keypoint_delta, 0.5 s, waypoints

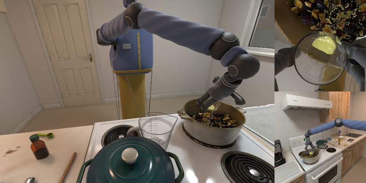R 347 315 547, 9 80 59, -92 30 -26, 72, tips 0 -49 176, 15 45 178, -15 46 178. Camera 464, -1 41 91, 100 4 0

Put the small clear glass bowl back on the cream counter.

R498479535488542445515521441t500518498i500484498m500483498
